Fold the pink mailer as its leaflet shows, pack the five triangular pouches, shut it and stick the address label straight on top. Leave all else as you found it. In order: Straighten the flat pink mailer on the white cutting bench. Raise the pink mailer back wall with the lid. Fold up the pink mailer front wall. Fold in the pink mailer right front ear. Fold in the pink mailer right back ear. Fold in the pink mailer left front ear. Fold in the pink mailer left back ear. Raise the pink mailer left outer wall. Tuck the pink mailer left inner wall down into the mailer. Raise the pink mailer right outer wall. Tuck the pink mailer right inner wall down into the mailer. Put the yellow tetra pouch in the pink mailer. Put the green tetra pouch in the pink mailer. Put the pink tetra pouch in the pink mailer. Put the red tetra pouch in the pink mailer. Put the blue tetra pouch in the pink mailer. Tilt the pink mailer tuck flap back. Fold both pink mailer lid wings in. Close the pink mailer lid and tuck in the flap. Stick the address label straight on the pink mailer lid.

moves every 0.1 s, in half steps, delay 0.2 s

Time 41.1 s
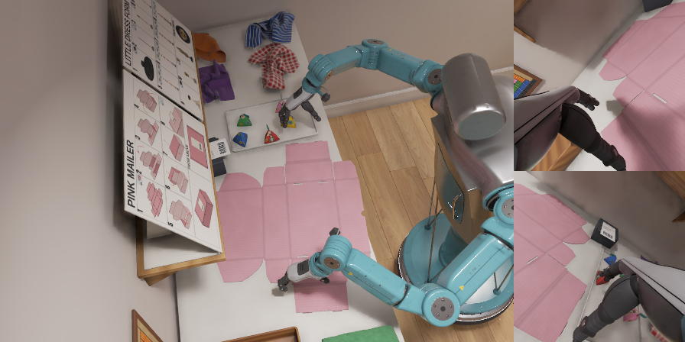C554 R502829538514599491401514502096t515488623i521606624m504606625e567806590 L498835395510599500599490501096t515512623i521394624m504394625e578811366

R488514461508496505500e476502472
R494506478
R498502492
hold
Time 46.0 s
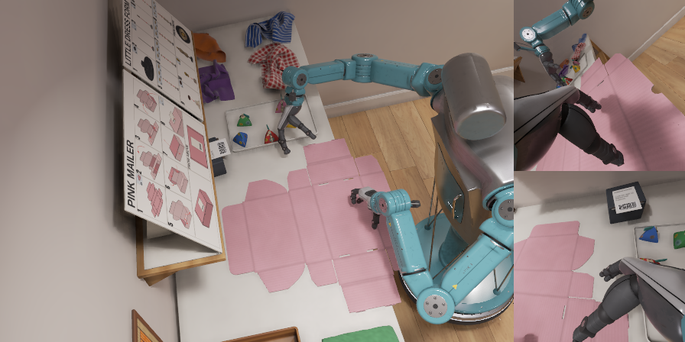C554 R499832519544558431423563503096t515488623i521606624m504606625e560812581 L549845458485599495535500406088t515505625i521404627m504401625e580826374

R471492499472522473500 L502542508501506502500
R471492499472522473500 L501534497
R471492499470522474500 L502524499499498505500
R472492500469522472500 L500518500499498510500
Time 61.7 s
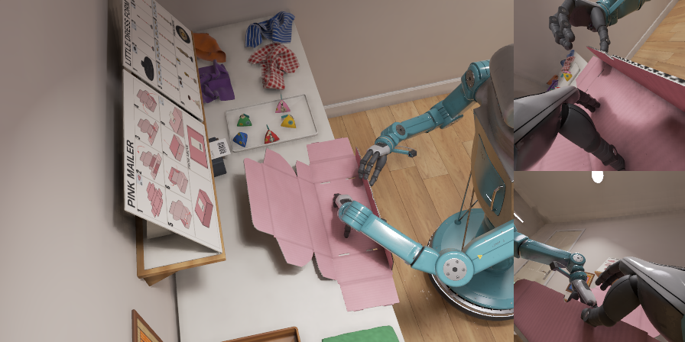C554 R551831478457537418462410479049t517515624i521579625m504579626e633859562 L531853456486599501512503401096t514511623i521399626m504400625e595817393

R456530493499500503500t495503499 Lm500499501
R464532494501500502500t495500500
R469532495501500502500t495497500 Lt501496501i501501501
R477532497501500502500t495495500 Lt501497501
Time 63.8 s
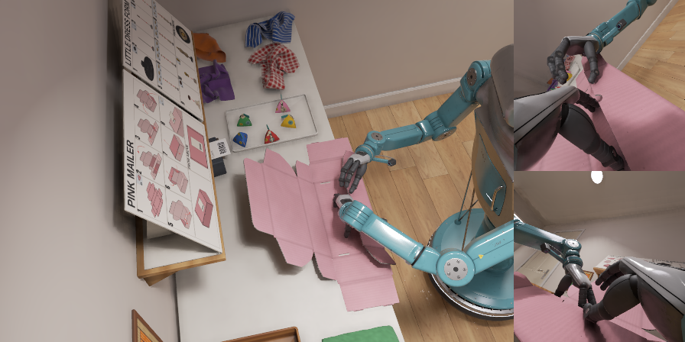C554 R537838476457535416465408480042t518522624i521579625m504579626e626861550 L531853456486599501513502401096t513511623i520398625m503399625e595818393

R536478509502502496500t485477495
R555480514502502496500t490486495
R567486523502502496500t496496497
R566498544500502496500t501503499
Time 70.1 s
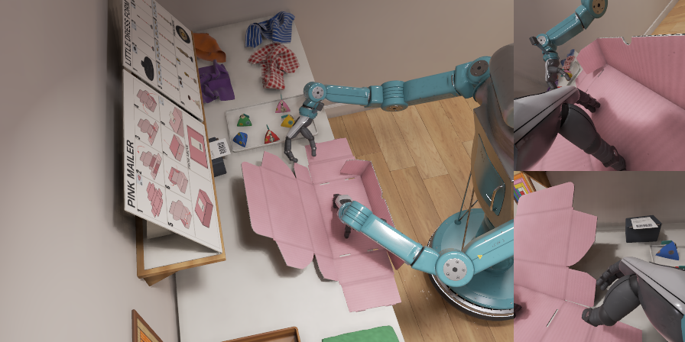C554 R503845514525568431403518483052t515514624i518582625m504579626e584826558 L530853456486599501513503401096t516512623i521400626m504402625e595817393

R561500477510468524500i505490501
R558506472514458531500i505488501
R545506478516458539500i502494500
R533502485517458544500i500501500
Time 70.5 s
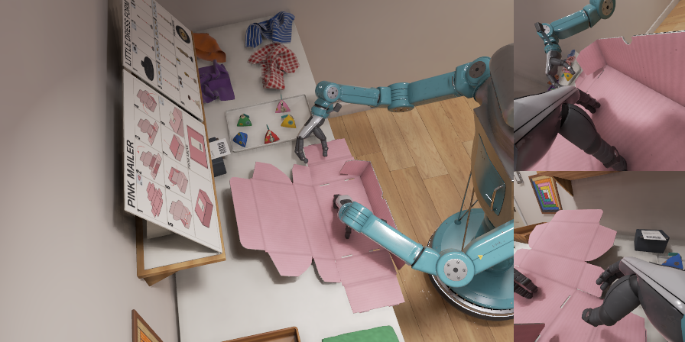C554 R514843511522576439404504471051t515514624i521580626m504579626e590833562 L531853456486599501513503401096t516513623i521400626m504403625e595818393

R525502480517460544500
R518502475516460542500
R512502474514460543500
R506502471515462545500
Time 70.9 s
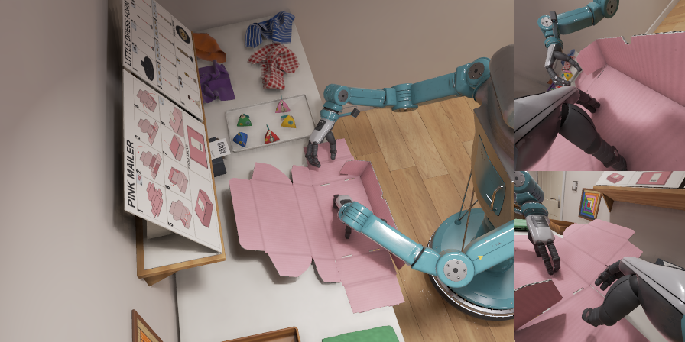C554 R521843507511588455419481444050t515514624i522579626m504579626e594836565 L531853456486599501513503401096t516513623i521399626m504402625e595817393

R502504468517462544500
R495506468517462544500
R489508469517462544500
R484510470517462544500
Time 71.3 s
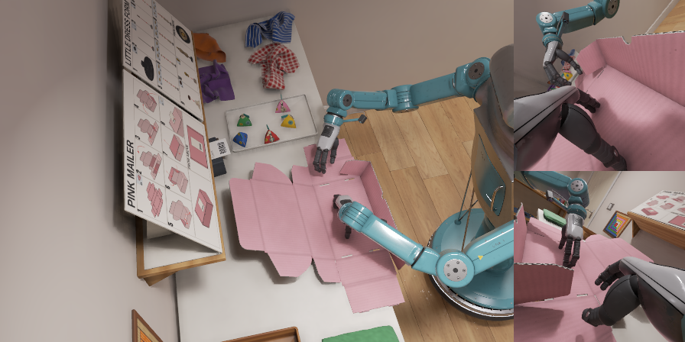C554 R522843502492594467448468421050t515514624i522579626m504579626e594837564 L531853456486599501513503401096t516513623i521399626m504402625e595817393

R482510469516462542500
R480514470516462542500
R475516470515462545500
R469520472515464545500
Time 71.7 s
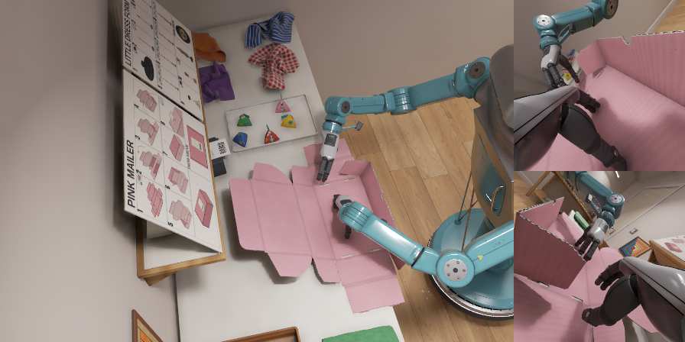C554 R518844495471592473483467407050t515514624i522579626m504579626e592836561 L531853456486599501513503401096t516513623i521399626m504402625e595817393

R466524471515466540500
R475518482511478526500
R493506500502494508500
R517484536492514484500
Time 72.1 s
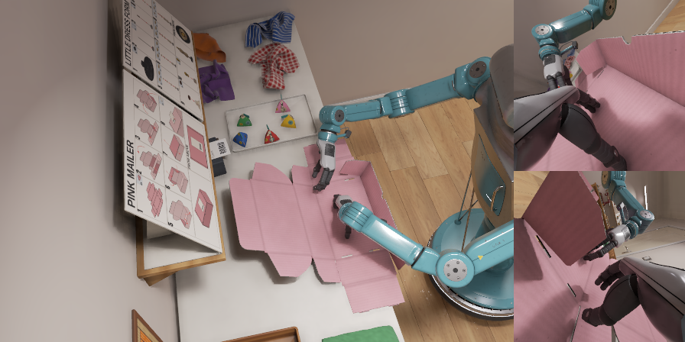C554 R512848489451583473516478404050t515514624i522579626m504579626e588834556 L531853456486599501513503401096t516513623i521399626m504402625e595817393

R534470568488530465500
R524474591485534460500
R508482603487530463500
R512482605491518477500
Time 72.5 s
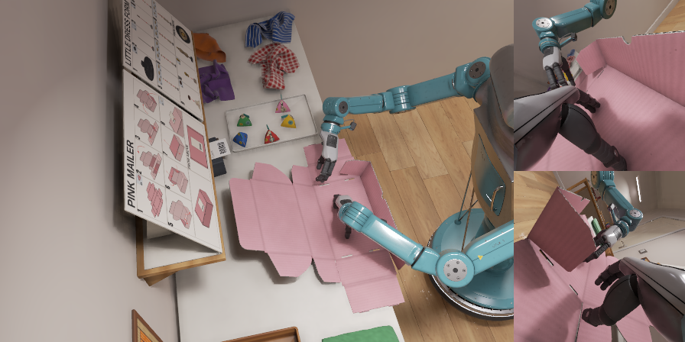C554 R517843499459588474500472404050t515514624i522579626m504579626e591834561 L531853456486599501513503401096t516513623i521399626m504402625e595817393

R526478594
R520486558
R505498520
hold
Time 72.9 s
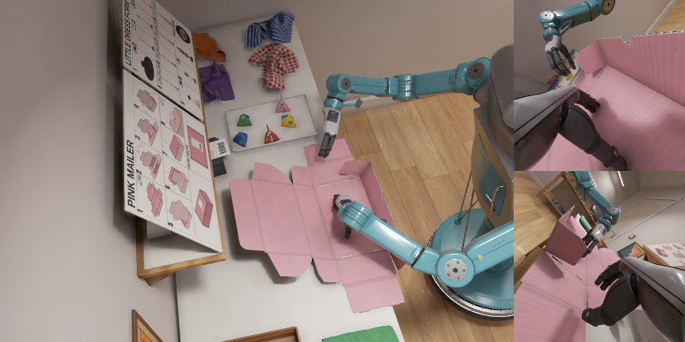C554 R522839519468591473485467407050t515514624i522579626m504579626e597833574 L531853456486599501513503401096t516513623i521399626m504403625e595817393

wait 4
R497504502
hold
hold
R496504500
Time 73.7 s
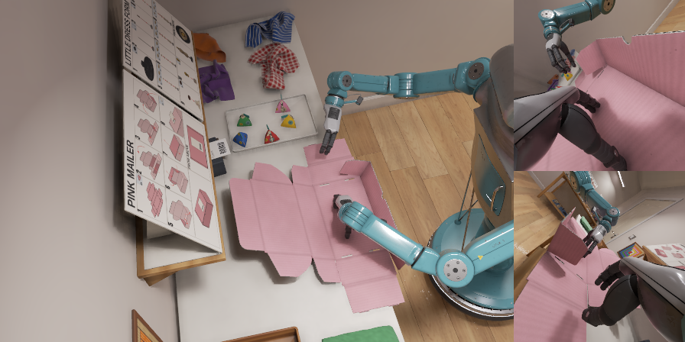C554 R522839520468591473486467407050t515514624i522579626m504579626e598833575 L531853456486599501513503401096t516513623i521399626m504403625e595817393

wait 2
R484504500492518479500
R472504500484538458500
R467506499480546451500
R468506501480546451500
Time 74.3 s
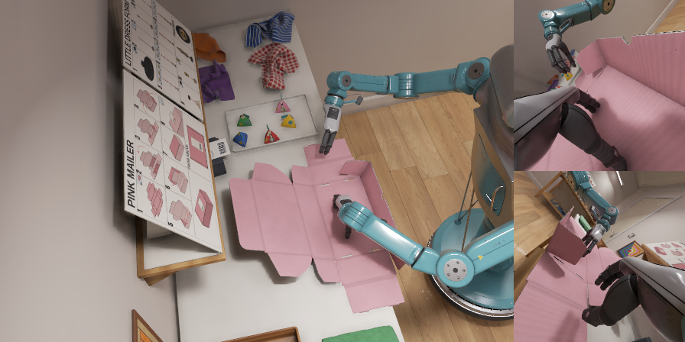C554 R521839520472592472480466408050t515514624i522579626m504579626e597832575 L531853456486599501513503401096t516513623i521399626m504403625e595817393

R468506501480544451500
R468506501481546453500
R471508501481546453500
R471508501480546451500
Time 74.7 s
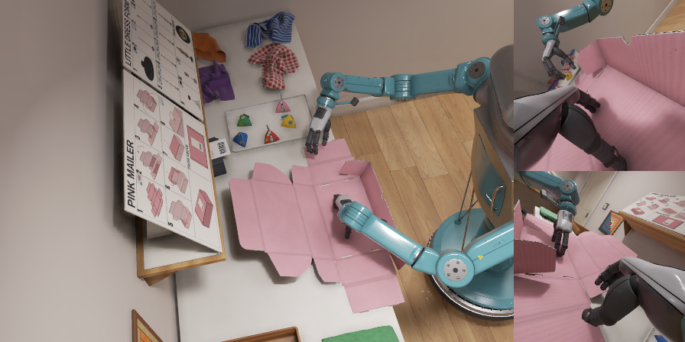C554 R516839520495593464439469427050t515514624i522579626m504579626e594831572 L531853456486599501513503401096t516513623i521399626m504403625e595817393

R469510502480546451500
R469508502481546453500
R472510503481546453500
R472510503480546451500
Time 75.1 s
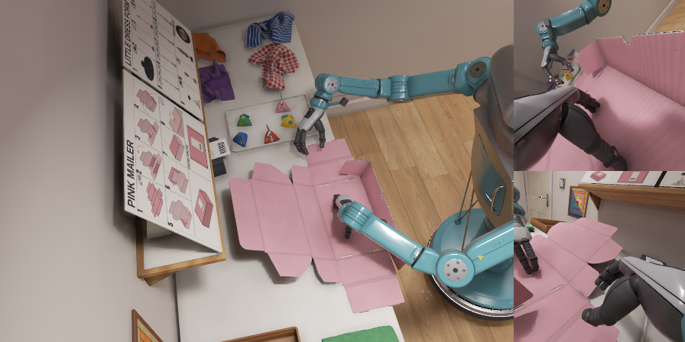C554 R511840520512585449411487456050t515514624i522579626m504579626e591829569 L531853456486599501513503401096t516513623i521399626m504403625e595817393

R472510503478546452500
R469512500481544456500
R455532492489530469500
R443548483495514484500
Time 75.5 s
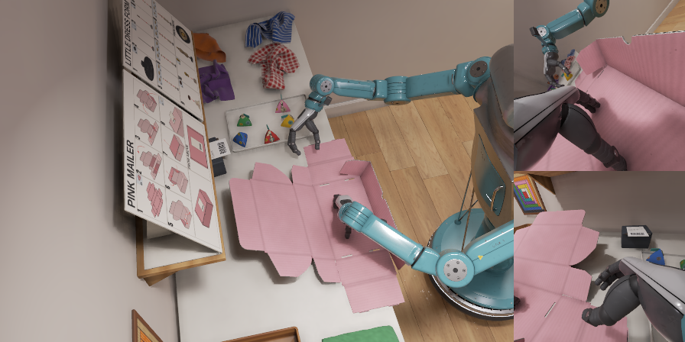C554 R506841519520570431402516488050t515514624i522579626m504579626e588827565 L531853456486599501513503401096t516513623i521399626m504403625e595817393

R459542471
R485526463500502500500
R501514455
R506506452
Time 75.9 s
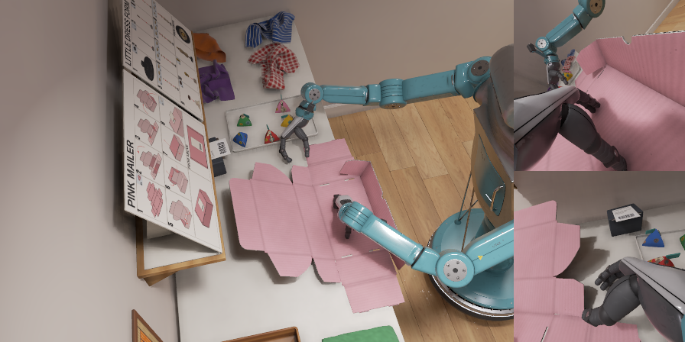C554 R497847516520562424405531500050t515514624i522579626m504579626e582823557 L531853456486599501513503401096t516513623i521399626m504403625e595817393

R506502459
R509500472500498500500
R523496491497490499500
R537490511497480502500
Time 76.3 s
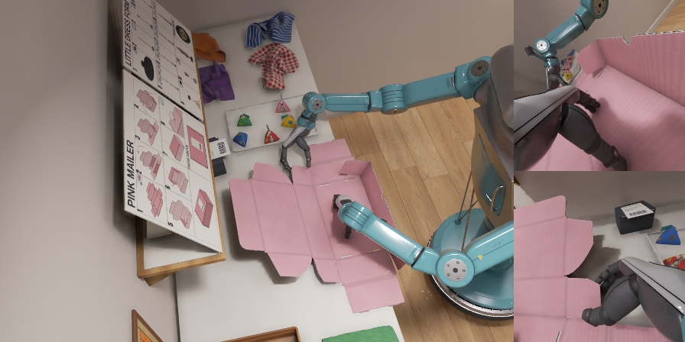C554 R499848506519563425405530501050t515514624i522579626m504579626e583826554 L531853456486599501513503401096t516513623i521399626m504402625e595817393

R543484517500476512500
R543480509506474522500
R540480501511468533500i499500500
R536486497515464540500i499499500
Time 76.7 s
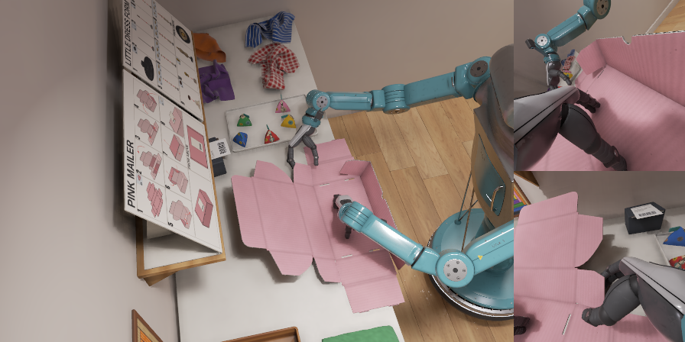C554 R506846507525563427404526490050t515514624i522580626m504579626e586829558 L531853456486599501513503401096t516513623i521399626m504403625e595817393

R530492491516462542500
R525496487516460542500i500498500
R520496483515460545500
R519498482515460545500i501498499
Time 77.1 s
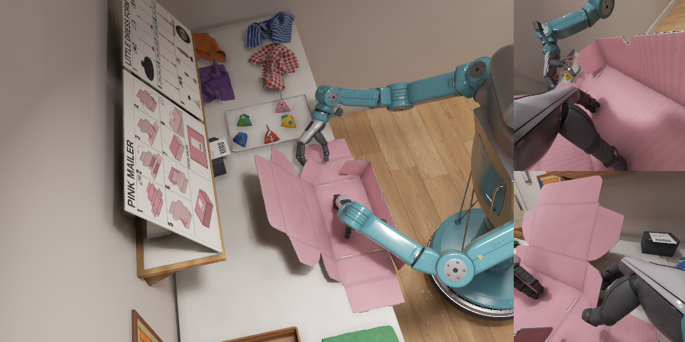C554 R514842507522577440405502468051t515514624i520581626m504579626e590833563 L531853456486599501513503401096t516513623i521399626m504403625e595817393

R512500477515460545500i501498499
R502502473515460545500
R500502472517460544500i501499500
R498504473517460544500
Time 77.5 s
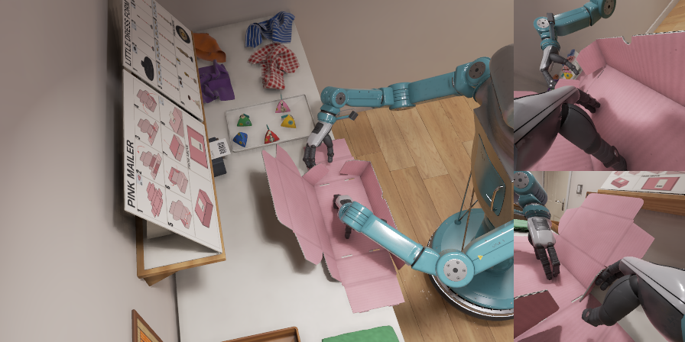C554 R518842503509589455422478441050t515514624i521579625m504579626e592834564 L531853456486599501513503401096t516513623i521399626m504403625e595817393

R494508471514460543500i501501501
R488512472514460543500
R485512472515462545500
R484514473516462546500i499501500m500501500
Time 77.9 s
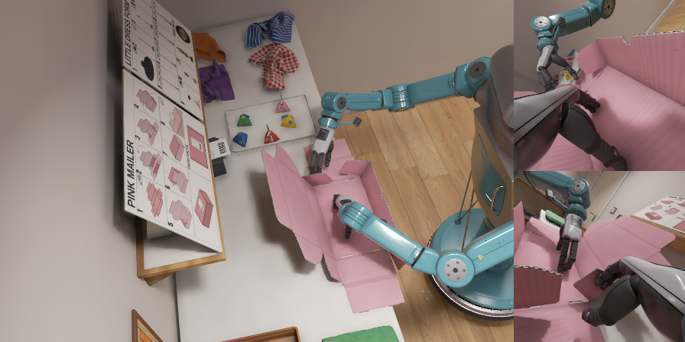C554 R518842498491594466453466419049t515514624i521577625m504579626e590833562 L531853456486599501513503401096t516513623i521399626m504403625e595817393

R484518473518460545500
R479522473517460544500m500502500
R475526470515460545500
R474530471514464543500m500502500
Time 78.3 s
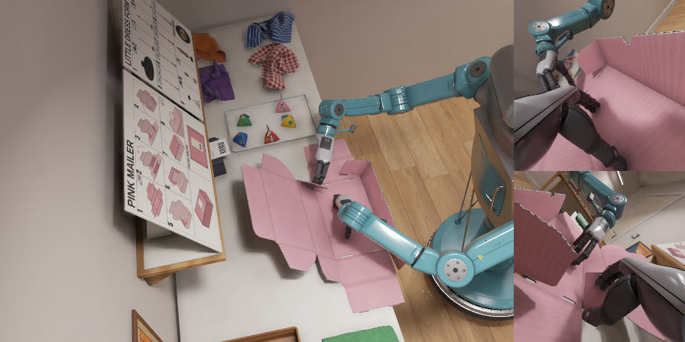C554 R514844492468591472490467406050t515514624i521579626m504578626e588832558 L531853456486599501513503401096t516513623i521399626m504403625e595817393

R483520482509478527500
R493506500504494507500
R509484527495512484500
R519468551490526468500
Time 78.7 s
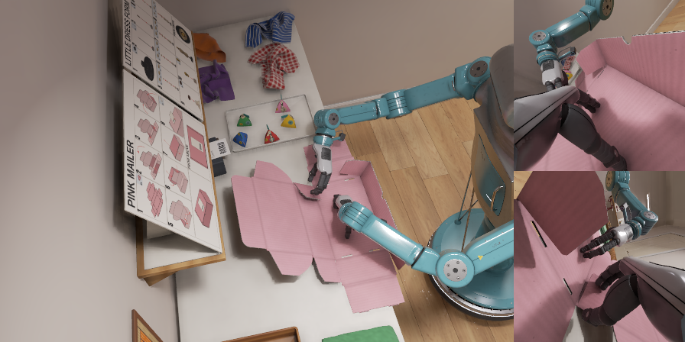C554 R509848487451582470521478405050t515514624i521580625m504579625e585831553 L531853456486599501513503401096t516513623i521399626m504403625e595817393

R513470572487532463500
R499482580487532463500
R504490581490524471500m500499500
R517490579494514482500
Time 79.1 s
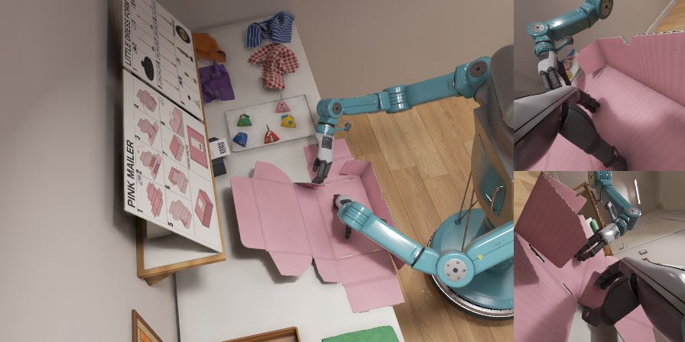C554 R513843496461588472502471404051t515514624i521580625m504580625e588831560 L531853456486599501513503401096t516513623i521399626m504403625e595817393

R529488576498506492500
R534490568
R523496542
R506500515
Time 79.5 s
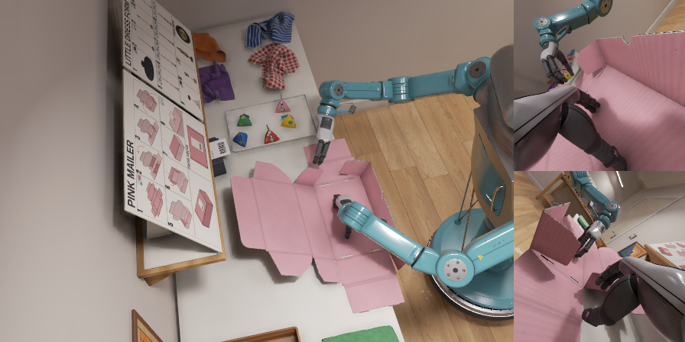C554 R517840513471591472486466407051t515514624i521580625m504579625e593831570 L531853456486599501513503401096t516513623i521399626m504403625e595817393

R498504501
hold
hold
R497506495515486502500t500495500i500505500m500506500 Lt499486503i500507501m500505500
R496510489530472508500t500489500i500511500m500511500 Lt500470505i500516502m500510500
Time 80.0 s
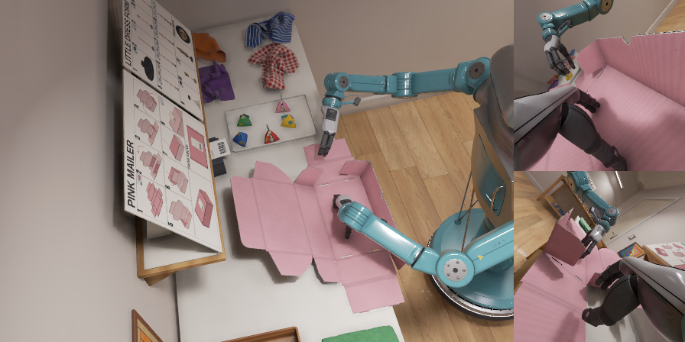C554 R521839518471591472486466407051t515514624i521580625m504579625e596831575 L531853456486599501513503401096t516513623i521399626m504403625e595817393

R494510485537466511500t500484500i500516500m500516500 Lt500454503i500527502m500516500
R497512483537466511500t500482500i500517500m500517500 L501536497t502449501i500531501m500516499
R501518471528474509500i500509500 Lt503453498i500530500m500510499
R504528456519484505500i500505499 Lt505462494i500525498m500506499
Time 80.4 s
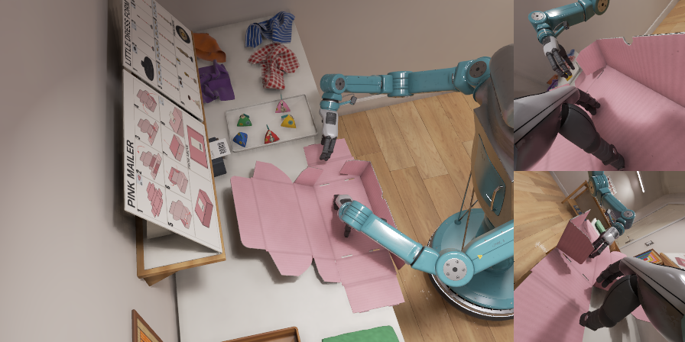C554 R521840517470594483503483401071t515504625i521590626m504590626e591826572 L531853456486599500513502401084t514506625i520402626m504412625e595817393

R505536441510492501500m500502500 Lt505469492i500520497m500505499
R508536432 L502540496t507468487i500531491m500513498
R513532420i500501500 L503516489t500517502i501504500m500503502
R514524410 L504488479t499530505i502496500m500494502
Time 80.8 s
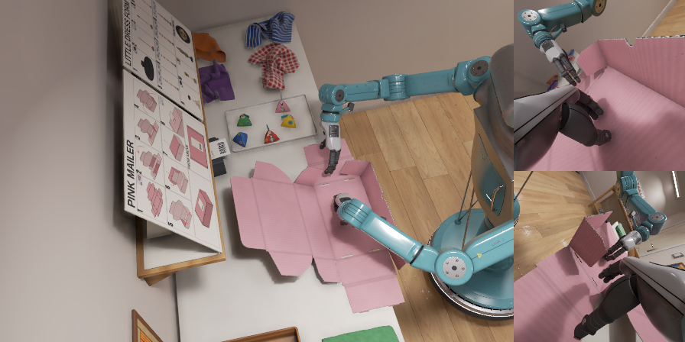C554 R522845509468594494517499401095t515492624i521601625m504602626e586825566 L530852457486599501512503401026t515463623i519422626m504423624e595817394

R514514410499500498500 L511458456i502480503
R511504444 L511462461
L507484480i501497500
R500502500 Li500501500
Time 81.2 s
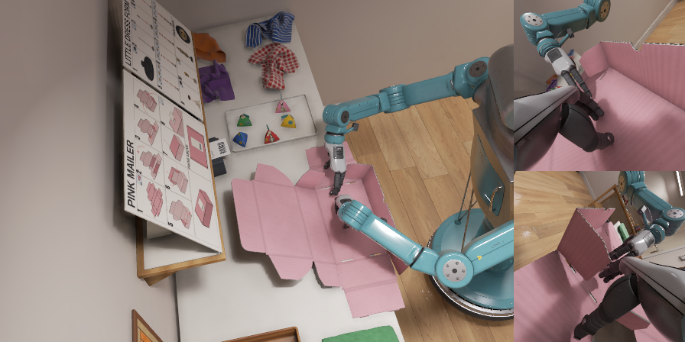C554 R524850491469595494517499401095t515492624i521602625m504602626e585829557 L531849452488599499513501401043t515481624i521423625m504423625e595815391

hold
hold
R505500481 L505488481
R511502461501500497500 L512474458502496499500
